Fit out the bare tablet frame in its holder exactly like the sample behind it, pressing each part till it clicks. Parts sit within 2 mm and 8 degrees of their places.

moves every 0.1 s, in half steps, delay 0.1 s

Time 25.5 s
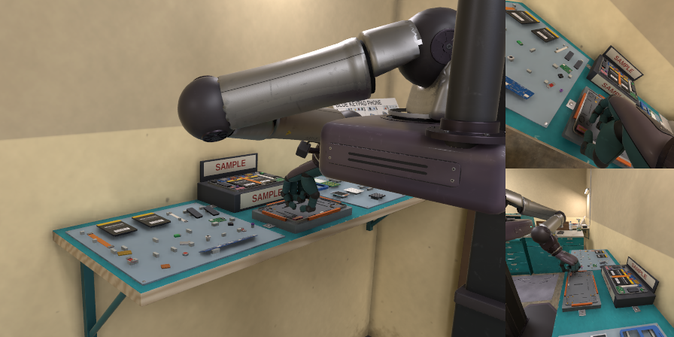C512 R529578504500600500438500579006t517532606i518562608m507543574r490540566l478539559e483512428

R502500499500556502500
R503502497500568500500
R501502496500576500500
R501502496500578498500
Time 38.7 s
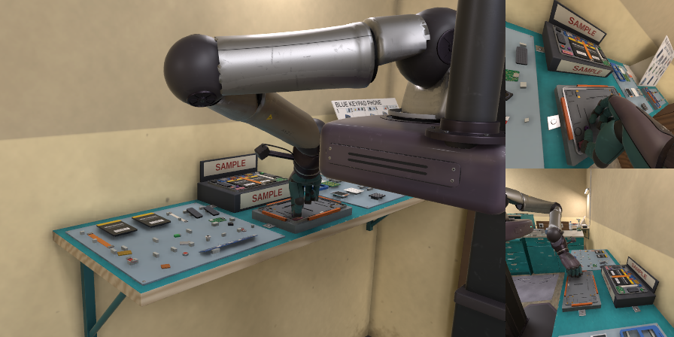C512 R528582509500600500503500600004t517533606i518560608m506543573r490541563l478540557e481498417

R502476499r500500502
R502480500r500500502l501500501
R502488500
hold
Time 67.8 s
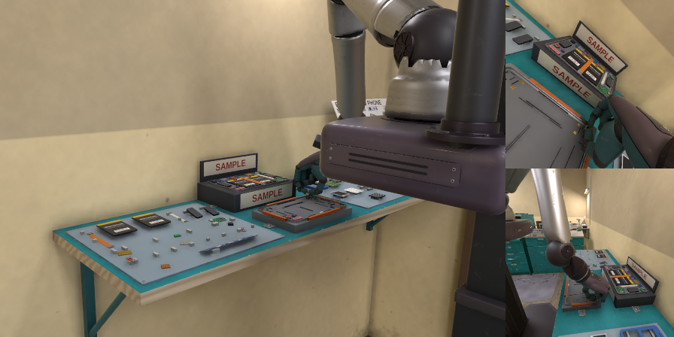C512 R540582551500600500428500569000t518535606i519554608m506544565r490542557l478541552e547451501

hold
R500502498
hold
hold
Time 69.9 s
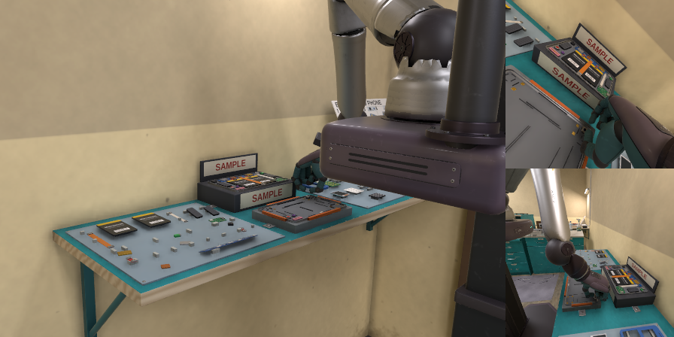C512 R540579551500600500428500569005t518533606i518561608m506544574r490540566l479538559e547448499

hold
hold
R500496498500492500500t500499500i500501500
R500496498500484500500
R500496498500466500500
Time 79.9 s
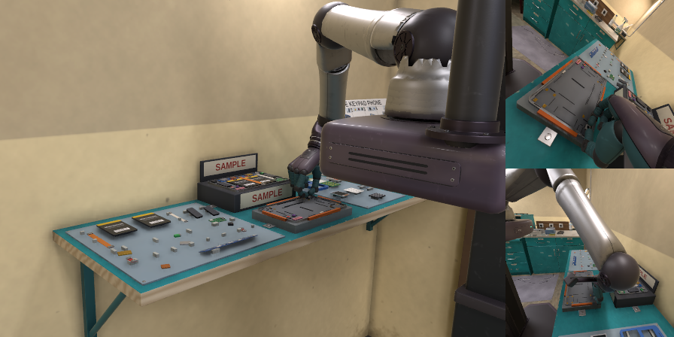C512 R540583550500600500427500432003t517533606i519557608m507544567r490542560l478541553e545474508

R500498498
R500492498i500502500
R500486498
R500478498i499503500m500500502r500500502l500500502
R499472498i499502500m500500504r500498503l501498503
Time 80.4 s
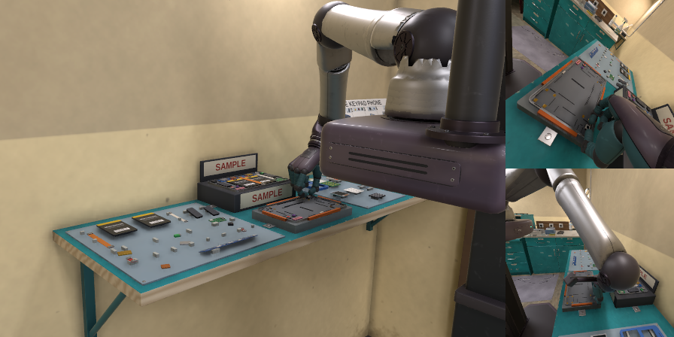C512 R540582550500600500427500432003t517534606i519560608m507544567r490542560l478541553e545472507

R499478498i499501500m500500505r500499505l501498503
Rm500500505r500499503l501499503
R501496496m499500502r500500502l500500502
Rm499500502r500500502
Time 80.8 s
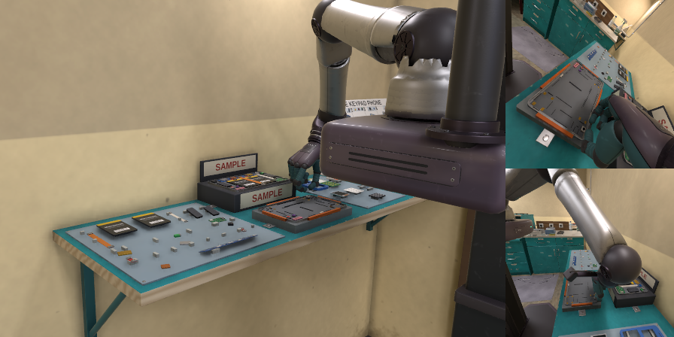C512 R539579550500600500427500432004t517534606i518561608m507543573r490540564l479539558e544470507

Rl500500502
hold
R500498498502502500500t500504500i501495500
R500500498502508500500
R500500500500518500500i501495499
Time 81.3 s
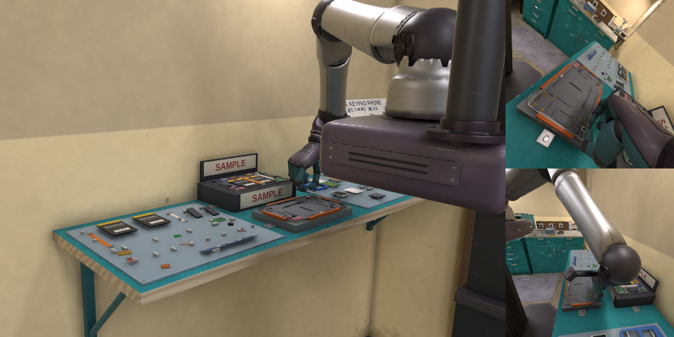C512 R539579550500600501426500433000t517536606i519558608m506543574r490540566l479539559e544470507

R502502500500532500500i500495499
R502504499500542500500t500501500i500495500
R502506499500550500500t500501500
R502506499500552500500t500502500i500497500e515476498
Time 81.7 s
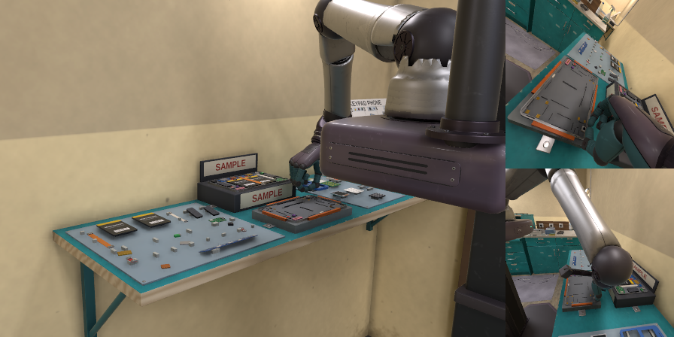C512 R540580551500600500413500450000t517538606i519553608m506543574r490540566l479539560e546467506

R502506499500550500500t500504500
R502504499502540500500t500504500
R500504498500528500500t500502500
R500500498500518500500t501501499i501496498m500500499r500500499l500500499
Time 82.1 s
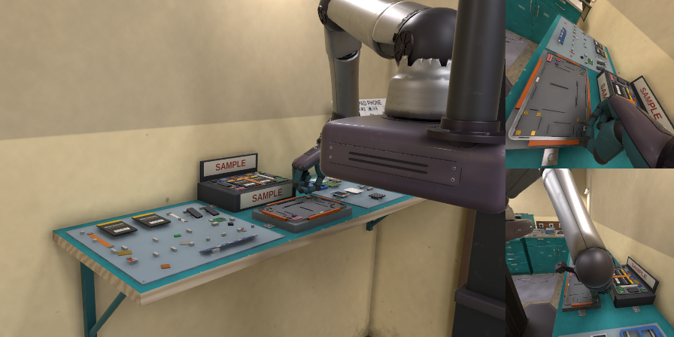C512 R540581551500600500404500473000t517541607i519553609m506543574r490540566l479539560e548464506

R500500498m500500497r500500497l500500498
Rl501500497
Rt500502499m500500497r500500497
Rr500501498l500501498
Rm500501498
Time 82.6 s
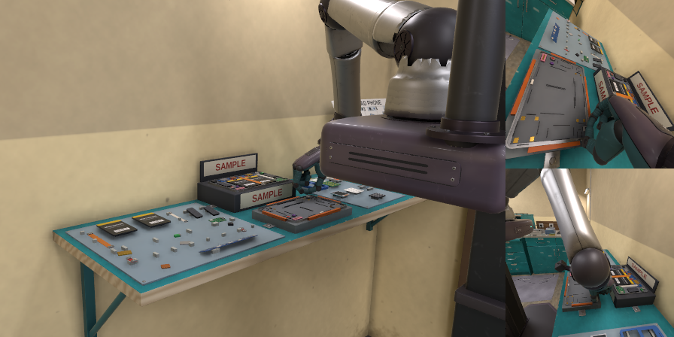C512 R540581551500600500403500477000t518540606i520551608m506543569r491541562l479540556e548463506

Rr499501498l500501499
R500502498
R500504498
R500506498
R500506498t500502499i500498499
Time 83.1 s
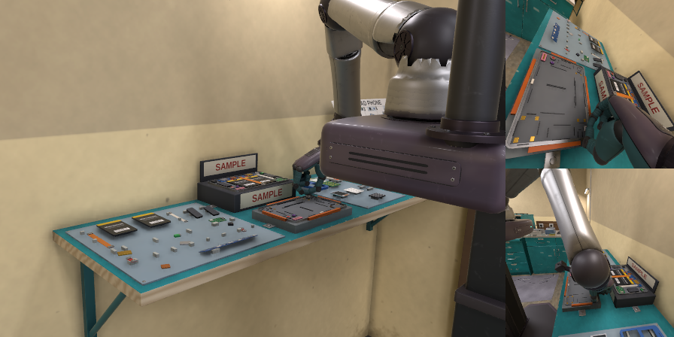C512 R540582551500600500403500477000t518540606i520551608m506544569r490541561l479540555e548464506

R500512498
R500518498
R502526499502500500500
R502532499t502512493i503489493
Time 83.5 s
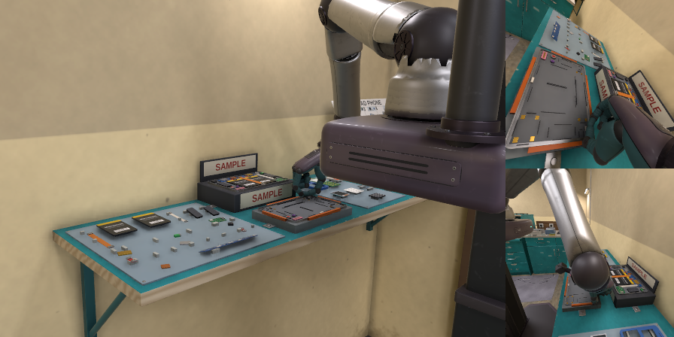C512 R540583551500600500403500477000t518540605i519551606m506544569r490541561l479540555e548465506

R503532497t504522485i505481485m500500499l500500499
R503528497t505528480i506476481m500500497r500501498l500501498
R503514497r500501497
R503500497t505527481m500500497l500501498
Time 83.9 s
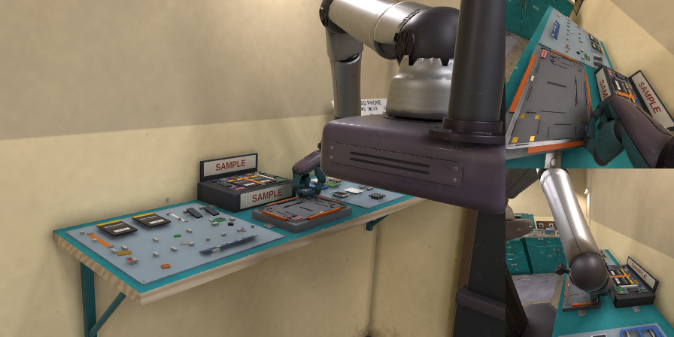C512 R540584551499600501403500477000t518541604i520551605m506544566r490542559l478541554e548466507

R500496498m500500497r500501497l500501498
R498492500t505526479i506475479
R496476499m500501498l500500498
R498460500t505527477
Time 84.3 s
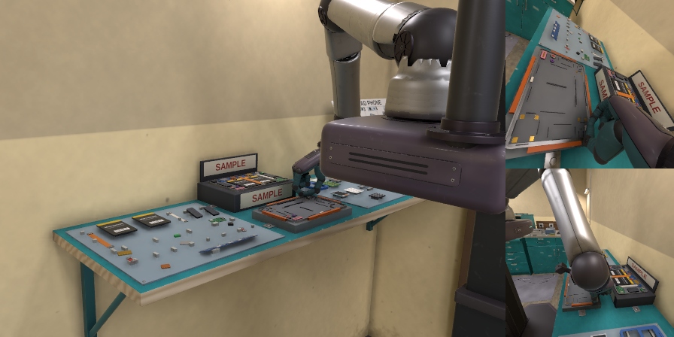C512 R539582551500600501403500477000t517542606i519551607m506544563r490543556l478542551e547465506

R500460498
hold
Rt504523482i505478482l501500500
Rt504522483i505479483m500500501l501500501
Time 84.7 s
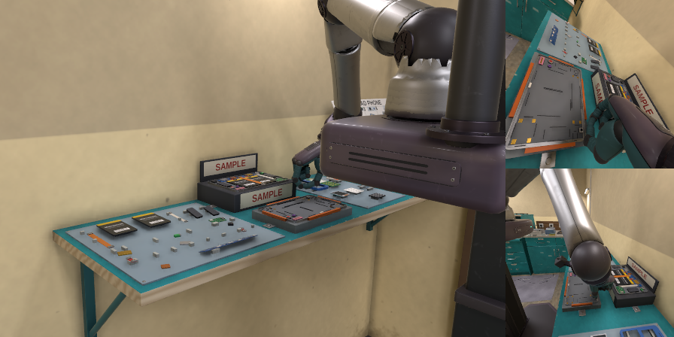C512 R539578551500600501403500477000t517542606i519551608m506545563r490543556l478541551e547461505

Rt504521484i505480484r500500501
Rt503517487i504483487m501500500r500501500
Rt503515488i504485489m500501497r500501498l500501498
Rt503514489i504487490
Rt502512490i503489491
R499498496t502510492i503491493m500500498r500501498l500501499
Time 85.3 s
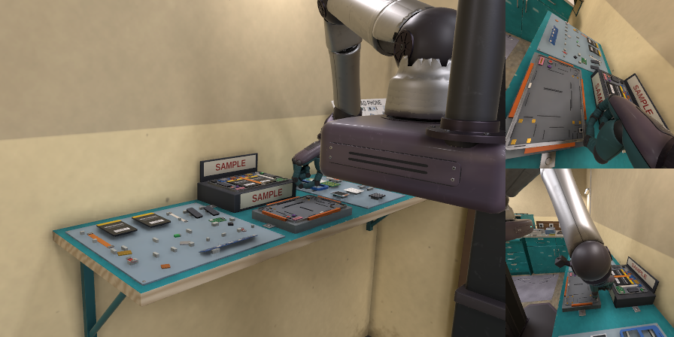C512 R539578551500600501403500477000t517542606i519551607m506546561r490544555l478542550e547461505

R490494489500504500500t501505494i502496495m500499501r500500501l500499501
R477488478500510500500t500496498i500506499m500498507r500499504l501498505
R453488457500522500500t500488502i499514502m500497510r500496511l501497506e481456477
R431490438500532500500t500487503i498514503m500499512l501498509
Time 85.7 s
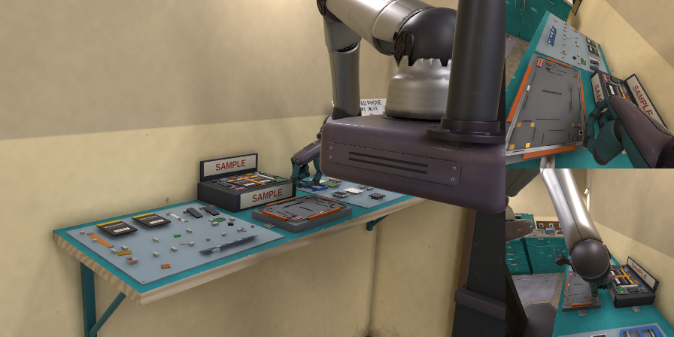C512 R537577549500600501402500481000t517540604i521554605m506544564r490543557l478541552e545457503

R410494420500542500500t500491502i498509502m500499508
R397496409500548500500t500497500i499502501m500501505
R391500401500552500500t500501500i499499500r500500501
R389502398500552500500
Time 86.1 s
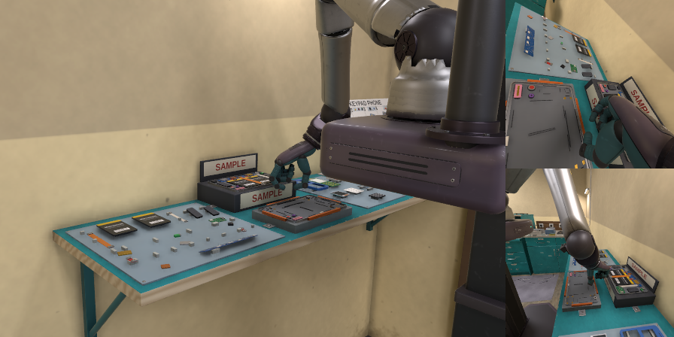C512 R522576536500600501400500505010t517529606i518565608m506543574r490540565l479539559e538447495

R390504397500552500500i500499500
R390504397500552500500t500501500i500499500
R390506397498554500500t500501500e412482431
R391506397498554500500i500499500e384492410
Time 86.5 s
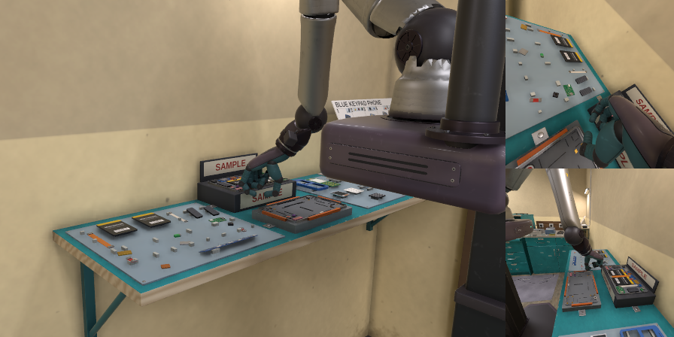C512 R502577519500600501406500535008t517530607i518564608m506544575r490540566l479539560e528440486

R391508399500554502500t500501500e366502385
R391508401502554500500
R391508401502554500500
R390508403502554500500
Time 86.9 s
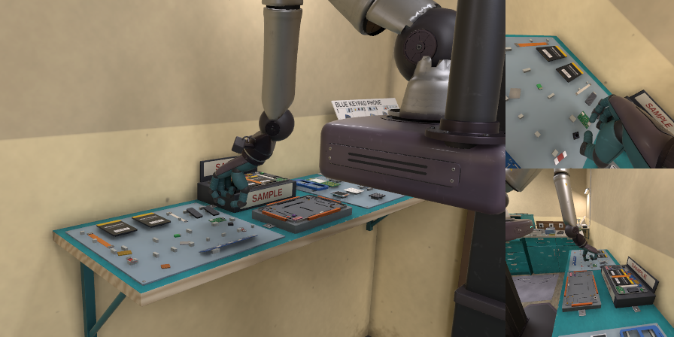C512 R483578502500600500422500562007t517531607i518563608m506544575r490540566l479539560e506441464

R399510409500550500500t500501500
R409512420500544502500
R430514440501534502500
R452514459501524502500
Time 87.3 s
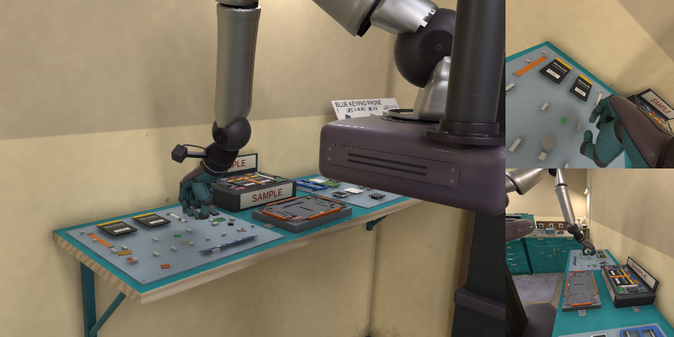C512 R466580487500600500442501582007t517532607i518563608m506544575r490540566l479539560e492447436

R475510477
hold
hold
hold
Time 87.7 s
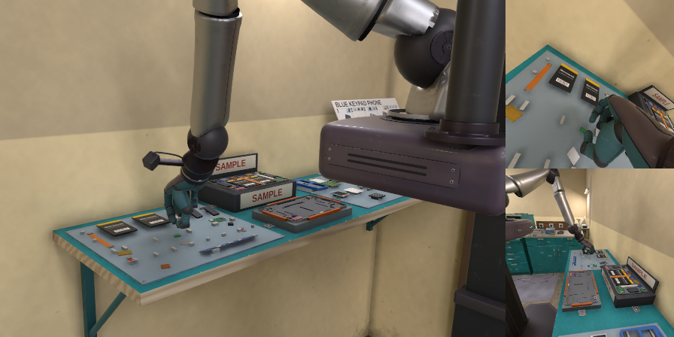C512 R462582483500600500449500586006t517532607i518563608m506544575r490540566l479539560e489450428

hold
hold
R504498501
R505498503
hold
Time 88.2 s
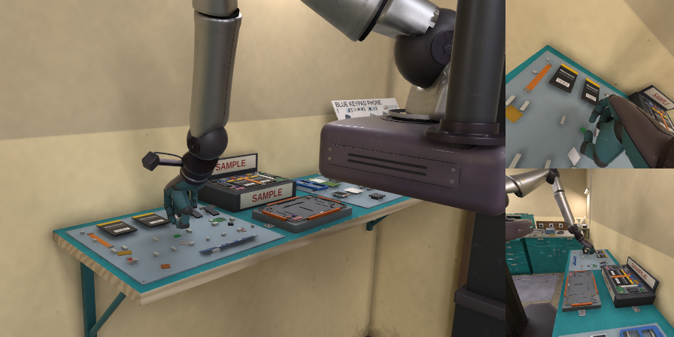C512 R462582483500600500449500586006t517532607i518563608m506544575r490540566l479539560e489450428

hold
hold
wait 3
R504512501
R504524501498500500500
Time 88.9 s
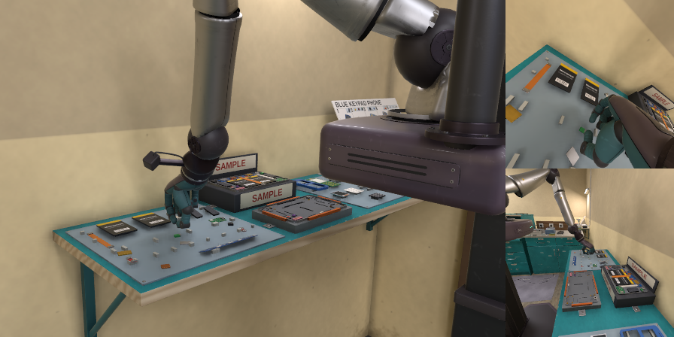C512 R462582484500600500449500586006t517532607i518563608m506544575r490540566l479539560e489450428

R504530501
R504528501
R504522501
R504516501
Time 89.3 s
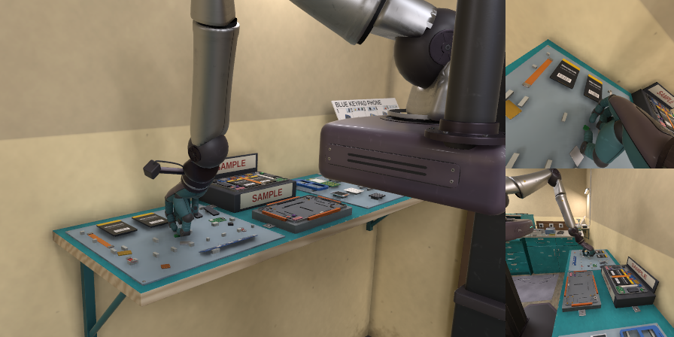C512 R462588484500600499449501586006t517532607i518563608m506544575r490540566l479539560e487454430

R502508500
hold
hold
Rt500504500i500496500
hold
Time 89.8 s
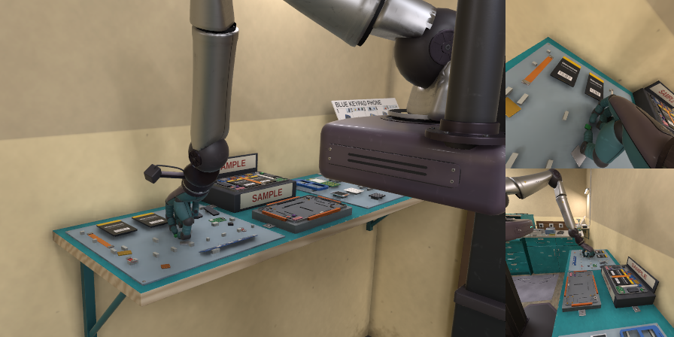C512 R462588484500600500449500586005t518533607i518562608m506544575r490540566l479539560e487455431

Ri500496500
Rt500502500i500496501
Ri501496501
Rt500502499i501495500
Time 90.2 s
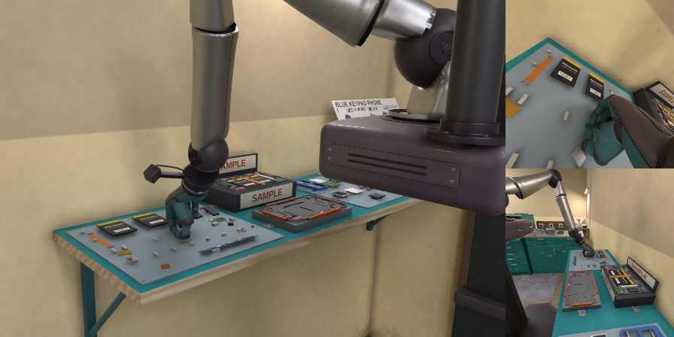C512 R462588484500600500449500586000t517536607i518557608m506544575r490540566l479539560e487455431

Rt500497500i500497500
Rt500500499i500498499m500500499
Rt500503498i500497498m500500497r500500497l500500497
R504496499t501504498
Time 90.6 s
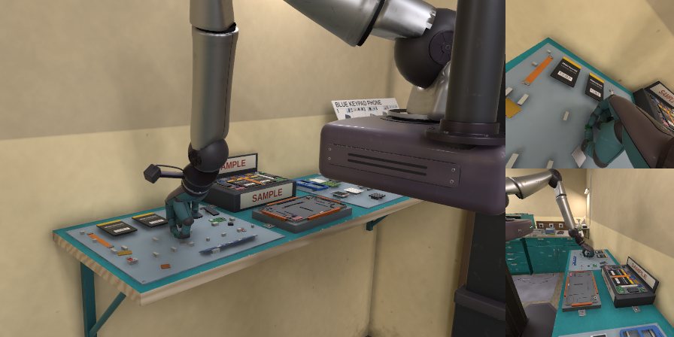C512 R462588484500600500449500586000t517535606i519555608m506544573r490540565l479539559e487455431

R504490499t501504498m500500497r500500497l501500497
R502484499m500500497r500500497l501501498
R502478500m500500497r500500497l501501498
R502474500i501497499m500500497l500500498
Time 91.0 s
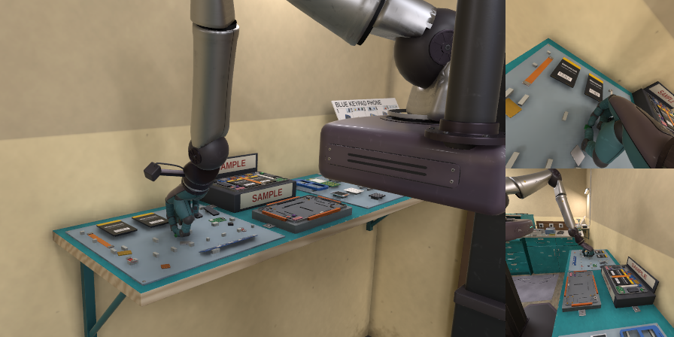C512 R462587484500600499449500586000t518536606i519555608m507544570r490540561l479540555e488453430

R504472501m500500497r500501497l500500498
hold
R502488500t500504499m500500497l500501498
hold
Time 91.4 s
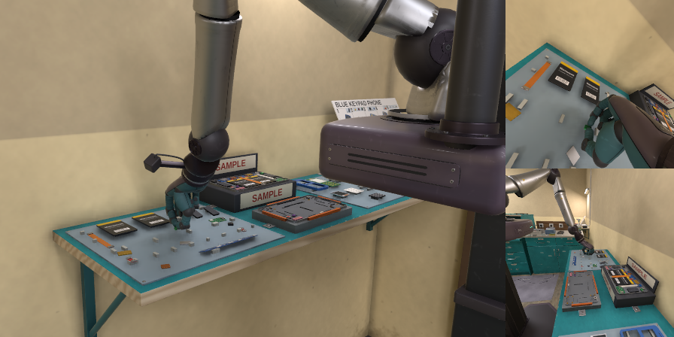C512 R462583484500600500449500586000t518536606i519555608m507544566r490541558l479540553e489450430

Ri500496498r499501499
hold
hold
R514492510
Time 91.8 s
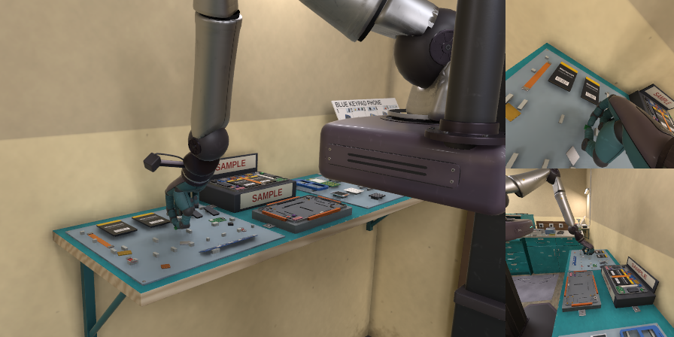C512 R462583484500600500449500586000t518536607i519555608m507544565r490541558l478541552e489450429

R530486522
R555484543500498500500
R579484563500496500500
R600488578e544474622
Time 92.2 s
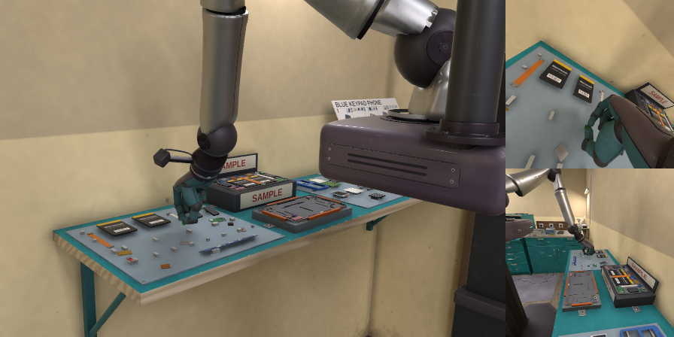C512 R468581488500600500448500586000t518536607i519555608m507544565r490541558l478541552e491448434

R614488590500494500500e556478633
R621492594500494500500
R623492594500494502500
R625494595500494502500
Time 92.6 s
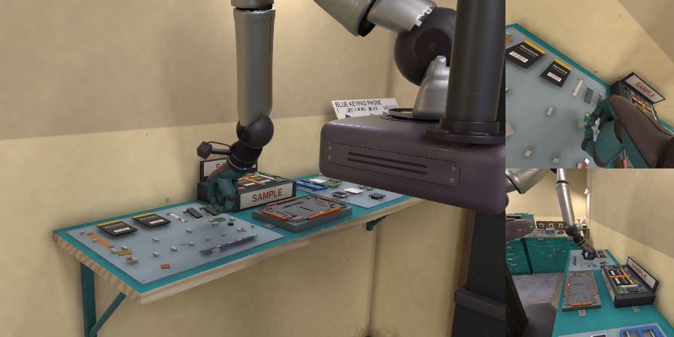C512 R489580506500600500445500584000t518536607i519555608m507544565r490541558l478541552e503443462

R625494595
R624496597500494500500
R623496596500494500500e608502597
R623498596500494500500
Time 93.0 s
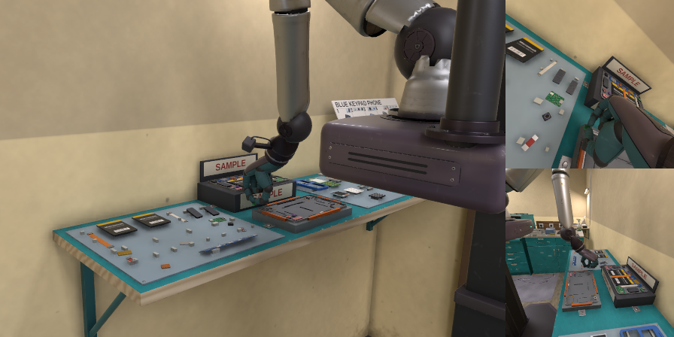C512 R509579522500600500442500582000t518536607i519555608m507544565r490541558l478541552e520442482

R623498594500494500500
R624498597
R623500594502494500500e617516562
R614502588
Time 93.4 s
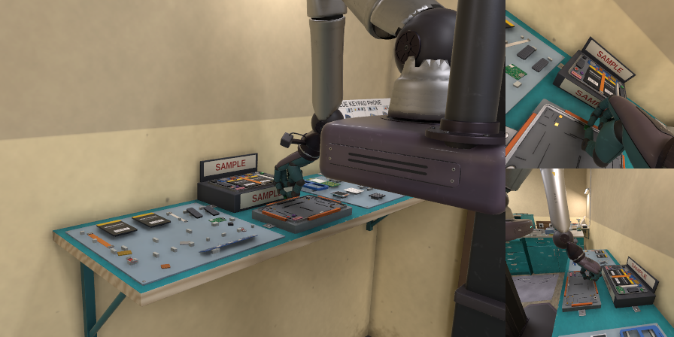C512 R530579539500600500440500580000t518536607i519555608m507544565r490541558l478541552e541443494

R599506574500494500500
R573508555
R549510535
R525508516
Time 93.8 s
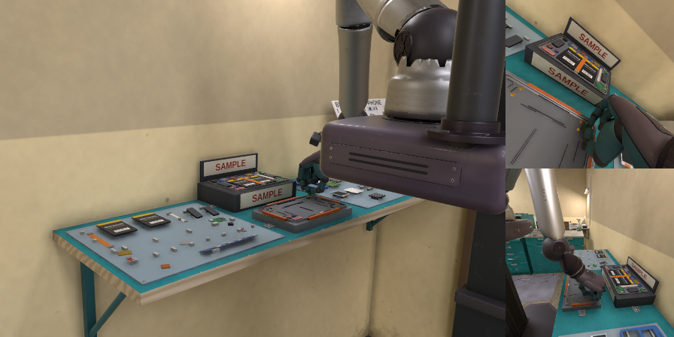C512 R543580549500600500438500578000t518536607i519555608m507544565r490541558l478541552e552446499

R509504506
hold
hold
hold
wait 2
